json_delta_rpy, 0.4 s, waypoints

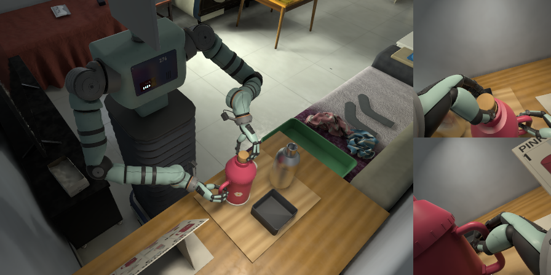R 462 24 932, 38 89 -26, 92 -40 0, 5, tips 13 30 105, 18 48 105, 3 48 105. L 453 108 1089, 13 -47 -87, -96 -27 0, 33, tips 13 -17 104, 18 -61 105, 4 -63 105. Base. Camera 860 -420 1924, -50 43 -75, 63 77 2

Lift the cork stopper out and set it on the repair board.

{"right": {"position": {"x": -0.1, "y": 0.1, "z": 0.1}, "thumb": {"thumb_x": -0.3, "thumb_y": 0.7, "thumb_z": -0.3}, "index": {"index_x": 0.0, "index_y": -0.5, "index_z": 0.2}, "middle": {"middle_x": 0.0, "middle_y": -0.7, "middle_z": 0.1}}, "left": {"position": {"x": -4.5, "y": 20.5, "z": 47.3}, "rotation": {"roll": 0.5, "pitch": 0.2, "yaw": 5.0}, "grip": 0.22, "thumb": {"thumb_x": 0.8, "thumb_y": -14.2, "thumb_z": -3.0}, "index": {"index_x": -0.7, "index_y": 9.9, "index_z": -1.9}, "middle": {"middle_x": 0.0, "middle_y": 6.0, "middle_z": -1.5}}, "base": {"forward": 0.0, "left": -0.2, "turn_left": 0.0}}
